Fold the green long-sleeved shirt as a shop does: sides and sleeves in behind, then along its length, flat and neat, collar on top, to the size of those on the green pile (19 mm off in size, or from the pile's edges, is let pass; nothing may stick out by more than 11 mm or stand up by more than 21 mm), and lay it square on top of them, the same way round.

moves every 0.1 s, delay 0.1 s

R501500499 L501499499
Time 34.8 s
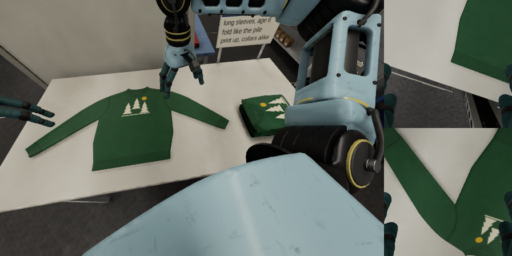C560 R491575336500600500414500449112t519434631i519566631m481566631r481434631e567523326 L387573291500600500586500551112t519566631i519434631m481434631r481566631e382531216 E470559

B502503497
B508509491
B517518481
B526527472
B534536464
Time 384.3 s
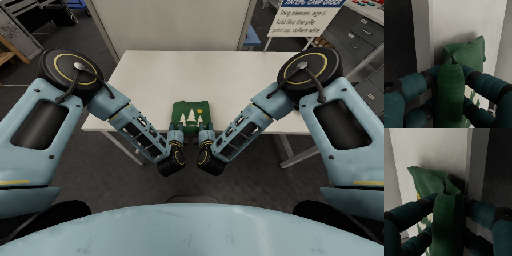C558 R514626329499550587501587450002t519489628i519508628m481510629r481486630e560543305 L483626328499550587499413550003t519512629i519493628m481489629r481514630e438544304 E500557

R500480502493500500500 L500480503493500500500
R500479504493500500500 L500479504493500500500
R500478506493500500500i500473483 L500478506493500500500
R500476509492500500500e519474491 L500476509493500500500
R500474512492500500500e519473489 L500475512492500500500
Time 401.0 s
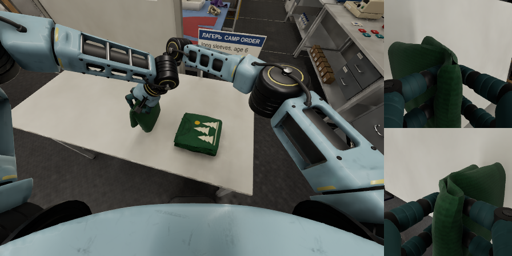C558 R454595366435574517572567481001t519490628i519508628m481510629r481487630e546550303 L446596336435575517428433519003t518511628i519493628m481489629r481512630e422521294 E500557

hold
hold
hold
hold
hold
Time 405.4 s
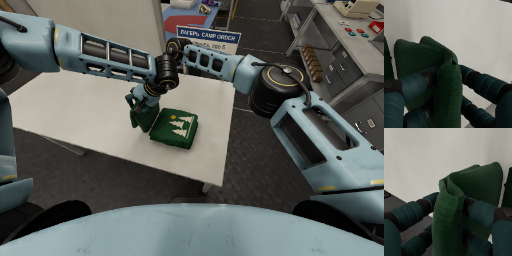C558 R455596366436575517572567481002t519490628i519508628m481510629r481487630e547550303 L447596336436575517428434519003t518511628i519493628m481489629r481512630e423521294 E500557

hold
hold
hold
hold
hold
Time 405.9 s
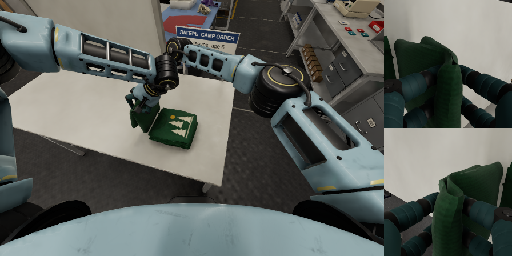C558 R454595366435574517572567481002t519490628i519508628m481510629r481487630e546550303 L446596336435575517428433519003t518511628i519493628m481489629r481512630e422521294 E500557

hold
hold
hold
hold
hold
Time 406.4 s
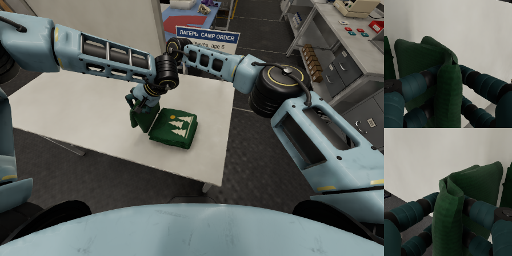C558 R454595366435574517572567481002t519490628i519508628m481510629r481487630e546550304 L446596336435574517428433519003t518511628i519493628m481489629r481512630e421521294 E500557

hold
hold
hold
hold
hold
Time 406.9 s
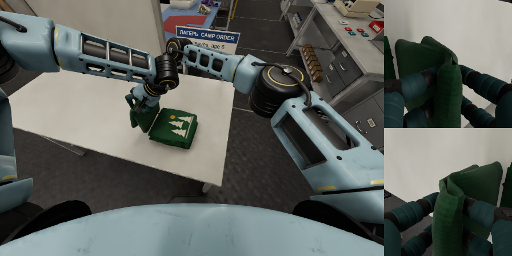C558 R454595366435574517572567481002t519490628i519508628m481510629r481487630e546550303 L446596336435574517428433519003t518511628i519493628m481489629r481512630e421521294 E500557

hold
hold
hold
hold
hold
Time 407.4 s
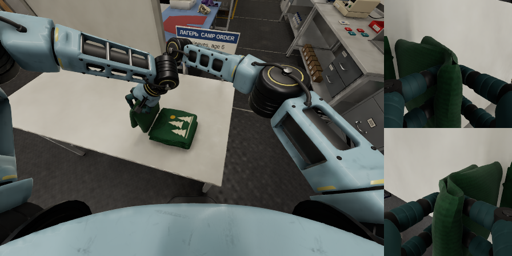C558 R454595366435574517572567481002t519490628i519508628m481510629r481487630e546550303 L446596336435575517428433519003t518511628i519493628m481489629r481512630e422521294 E500557

hold
hold
hold
hold
hold
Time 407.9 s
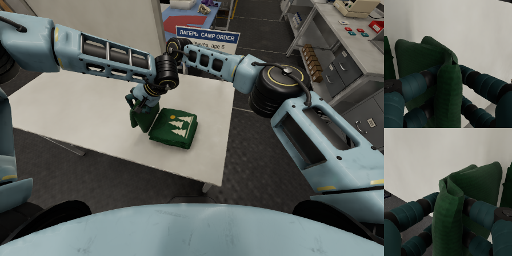C558 R454595366435574517572567481002t519490628i519508628m481510629r481487630e546550303 L446596336435575517428433519003t518511628i519493628m481489629r481512630e422521294 E500557

hold
hold
hold
hold
hold
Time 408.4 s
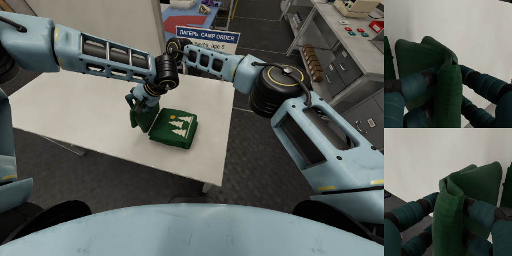C558 R454595366435574517572567481002t519490628i519508628m481510629r481487630e546550303 L446596336435575517428433519003t518511628i519493628m481489629r481512630e422521294 E500557

hold
hold
hold
hold
hold
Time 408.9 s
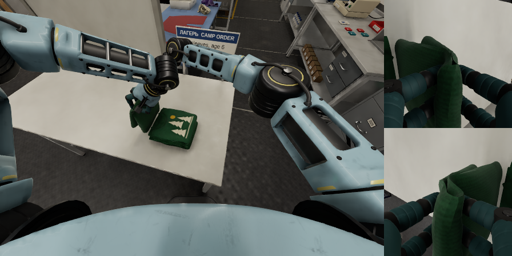C558 R454595366435574517572567481002t519490628i519508628m481510629r481487630e546550303 L446596336435575517428433519003t518511628i519493628m481489629r481512630e422521294 E500557

R504499497 L504499498
R508499496 L507499497
R513500495 L512500495
R517500495500500501500 L515501494501500501500
R519501493 L518501493
R520502493 L520502493
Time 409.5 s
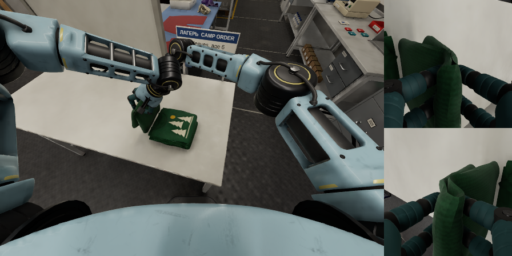C558 R457596365435574517572567481002t519490628i519508628m481510629r481487630e550549304 L449596335435574517428433519003t518511628i519493628m481489629r481512630e424521295 E500557

R521503492 L521502493501500501500
R520504492500499501500 L521503493
R520506493 L520506493
R520510493501500501500 L519510493500500501500
R520515494501500501500 L519515494
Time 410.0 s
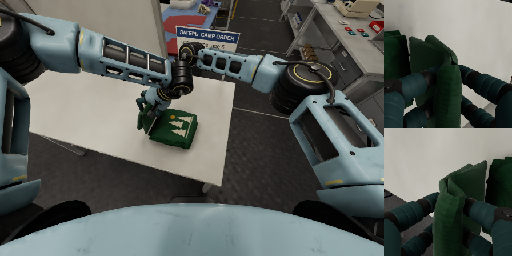C558 R464597363434573517571568481001t519490628i519508628m481510629r481487630e560549305 L456597333434573518429432518003t518511628i519493628m481489629r481512630e430522297 E500557

R520519494 L519519494
R519521494500499501500 L519521494501499501500
R518521494500499501500 L518522494
R518521494500499501500 L517521494501500501500
R517520494501500502500 L517520494501500501500
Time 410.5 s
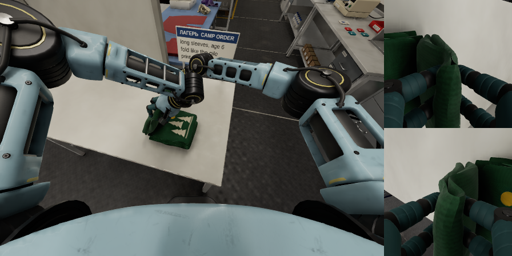C558 R472605361433572517570569482001t519490628i519508628m481510629r481487630e569553304 L464605331433572517430431518003t518511628i519493628m481489629r481512630e439528300 E500557

R517520494 L517519494501500501500
R517519494 L517519494501500502500r500467479
R516518494500500502500 L516518495
R515517494 L514517495501500502500
R512514495 L512514495
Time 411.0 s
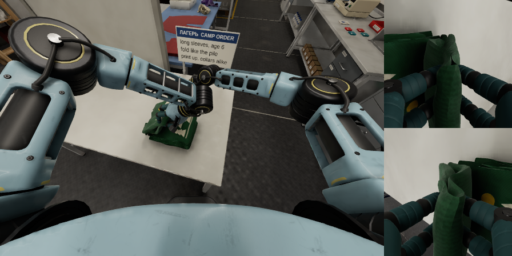C558 R478612359432571518569571482001t519490628i519508628m481510629r481487630e575557303 L470612330431571518432429518003t518511628i519493628m481489629r481512630e445533302 E500557

R510511496501499501500 L509511496
L506507497
hold
hold
R500500499500500500500
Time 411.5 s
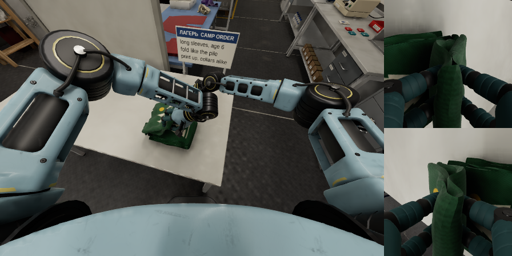C558 R482616359430570518567572483001t519490628i519508628m481510629r481487630e578560302 L474616329431570518433428518003t518511628i519493628m481489629r481512630e450536302 E500557

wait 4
R498499499 L498500499
hold
hold
R499500498
hold
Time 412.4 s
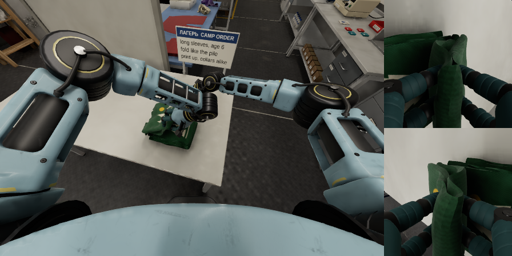C558 R481616359430570518567572482001t519490628i519508628m481510629r481487630e578560302 L474617329431570518433428518003t518511628i519493628m481489629r481512630e450537302 E500557

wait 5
R502502498 L502502498
R505505497 L505505497501500501500
R509510497 L508510496
R512513496501500501500 L511513496
R514515496 L513516496
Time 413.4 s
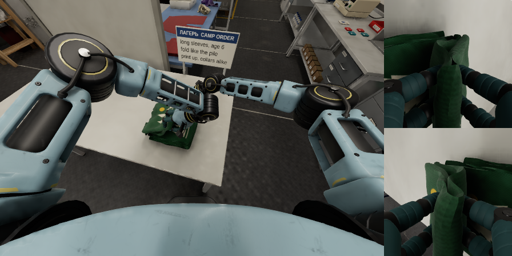C558 R483618358430570518567572482001t519490628i519508628m481510629r481487630e579561301 L475618328430569518433428518003t518511628i519493628m481489629r481512630e451538302 E500557

R514516495 L514516495
R514516495 L515516495501500501500
R513515495 L514515495
R513514495500500501500 L513514495
R513512495 L513512495
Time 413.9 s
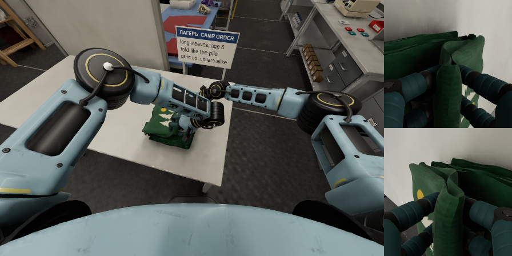C558 R488624357430569519566573483001t519490628i519508628m481510629r481487630e583564299 L480624327429568519434427517003t518511628i519493628m481489629r481512630e457543302 E500557

R512511495 L512511496500500501500
R512510495 L512510496
R511509496501499501500 L511510496
R511508496 L510509496501500500500
R509507496e504506497 L509508496e507515498
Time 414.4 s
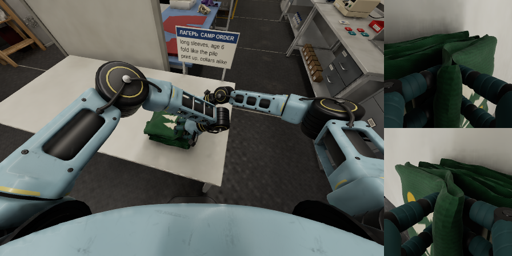C558 R493629356429568519565574483001t519490628i519508628m481510629r481487630e586567297 L485629326428567518435426517003t518511628i519493628m481489629r481512630e463548301 E500557

R507505497 L507506497501500500500e503516499
Le501513500
R502502498500500500500
hold
hold
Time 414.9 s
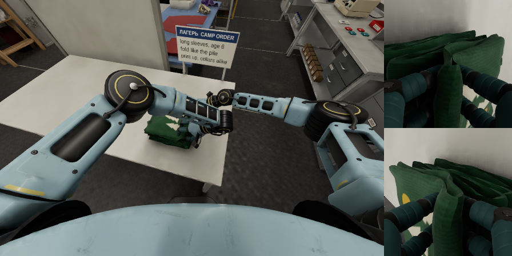C558 R496630355428567519565574483001t519490628i519508628m481511629r481487630e589568296 L488630325428567519435426517003t518511628i519493628m481489630r481512630e464552300 E500557

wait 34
R500500499 L500500498
R501501498 L501501498
R502502497 L502502497
R503502497 L503503497
R504503497m500468480 L504504497
R504503497 L504504497
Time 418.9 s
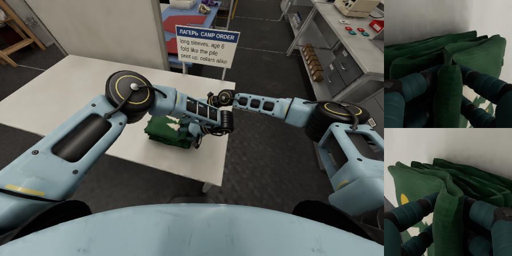C558 R496631355428567519565574483001t519490628i519508628m481511629r481487630e589568295 L489631325428567519435426517003t518511628i519493628m481489630r481512630e465553300 E500557

R504503497 L504503497
R503503497t499518491m500468479 L503503497
Lm500532479
R501501498
hold
